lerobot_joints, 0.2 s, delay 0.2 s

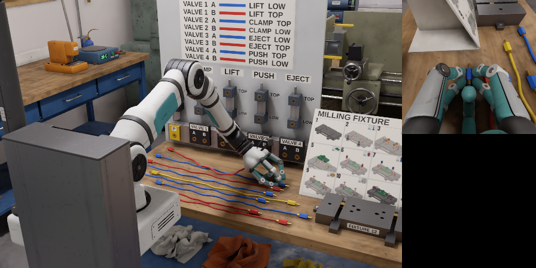R joints 0 62 76 121 -63 96, 682 -189 15, -4 -77 -64, -56 54 -62, 24, tips 0 -25 147, 23 -7 147, 9 11 146, 12 -17 93, -13 -5 146. Torso joints 716. Base. Camera -719 -664 799, 81 45 -38, 47 -88 -3
{"j1.pos": -0.3, "j2.pos": 62.5, "j3.pos": 75.7, "j4.pos": 120.7, "j5.pos": -63.4, "j6.pos": 96.0, "grip.pos": 15, "thumb_x.pos": 0.0, "thumb_y.pos": -24.6, "thumb_z.pos": 146.5, "index_x.pos": 22.8, "index_y.pos": -7.4, "index_z.pos": 146.7, "middle_x.pos": 9.1, "middle_y.pos": 10.8, "middle_z.pos": 146.2, "ring_x.pos": 12.3, "ring_y.pos": -17.0, "ring_z.pos": 93.3, "little_x.pos": -12.6, "little_y.pos": -5.0, "little_z.pos": 146.3, "t1.pos": 716.0, "forward.pos": 0.0, "left.pos": 0.0, "turn_left.pos": 0.0}

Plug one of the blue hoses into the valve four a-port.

{"j1.pos": -0.3, "j2.pos": 62.6, "j3.pos": 75.4, "j4.pos": 120.8, "j5.pos": -63.4, "j6.pos": 95.9, "grip.pos": 13, "thumb_x.pos": 0.0, "thumb_y.pos": -24.7, "thumb_z.pos": 146.6, "index_x.pos": 22.8, "index_y.pos": -7.6, "index_z.pos": 146.1, "middle_x.pos": 1.6, "middle_y.pos": 7.4, "middle_z.pos": 145.7, "ring_x.pos": 12.0, "ring_y.pos": -16.7, "ring_z.pos": 94.0, "little_x.pos": -8.9, "little_y.pos": -1.1, "little_z.pos": 146.5, "t1.pos": 715.8, "forward.pos": 0.1, "left.pos": 0.0, "turn_left.pos": 0.0}
